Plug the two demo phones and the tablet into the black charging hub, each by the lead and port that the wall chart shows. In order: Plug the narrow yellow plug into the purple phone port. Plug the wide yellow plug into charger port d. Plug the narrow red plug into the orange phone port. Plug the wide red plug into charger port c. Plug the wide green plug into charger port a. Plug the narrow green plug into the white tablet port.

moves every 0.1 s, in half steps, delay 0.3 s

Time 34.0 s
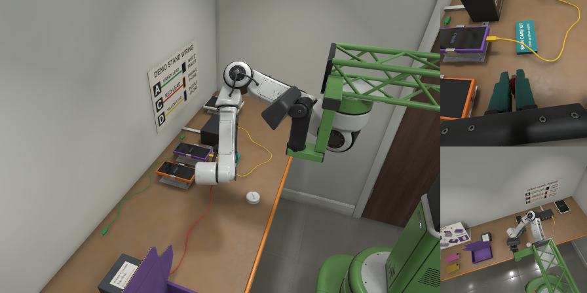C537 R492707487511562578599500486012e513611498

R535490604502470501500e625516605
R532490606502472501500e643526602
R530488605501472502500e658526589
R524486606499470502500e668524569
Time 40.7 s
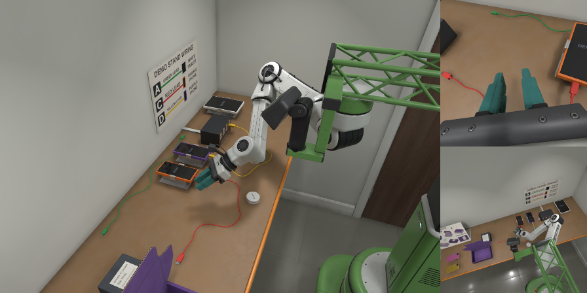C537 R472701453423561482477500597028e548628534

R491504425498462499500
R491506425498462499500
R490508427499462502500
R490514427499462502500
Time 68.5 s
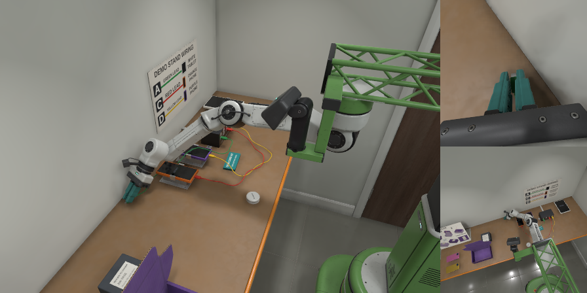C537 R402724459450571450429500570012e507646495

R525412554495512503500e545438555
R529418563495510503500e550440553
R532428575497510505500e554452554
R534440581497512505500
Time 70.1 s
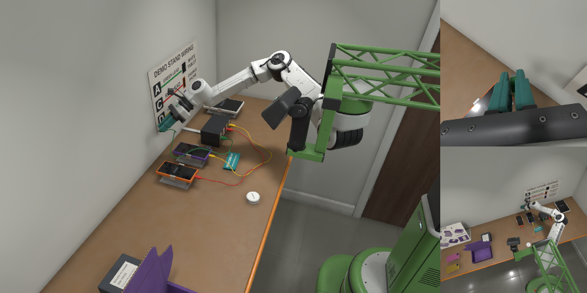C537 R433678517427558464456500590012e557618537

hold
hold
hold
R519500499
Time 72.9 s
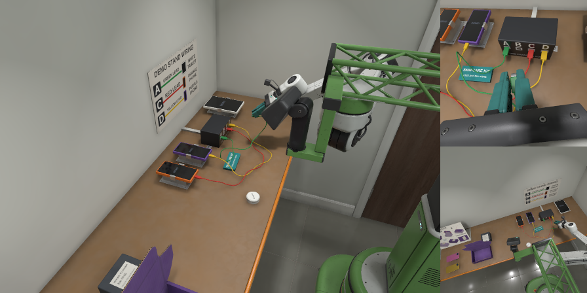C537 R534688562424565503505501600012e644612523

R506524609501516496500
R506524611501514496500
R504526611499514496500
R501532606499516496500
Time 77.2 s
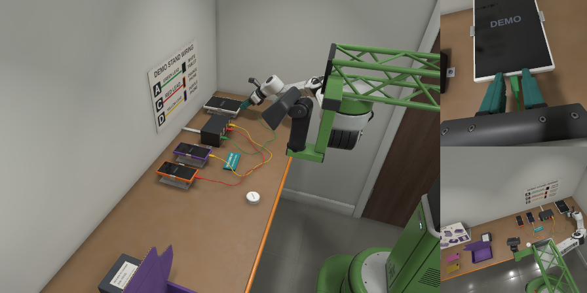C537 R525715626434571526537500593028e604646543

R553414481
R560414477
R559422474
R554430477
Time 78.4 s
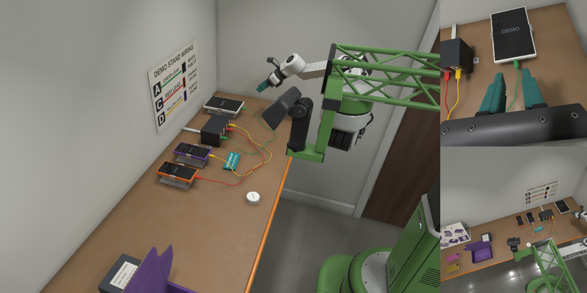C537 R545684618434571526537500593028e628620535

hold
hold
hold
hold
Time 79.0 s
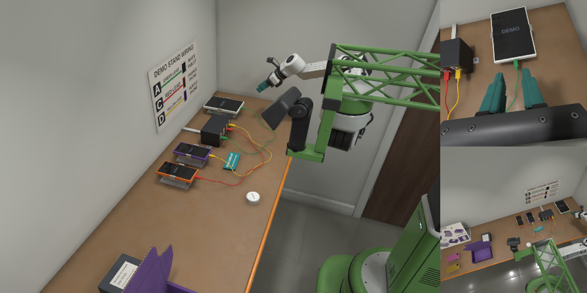C537 R545684618434571526537500593028e628620535

done
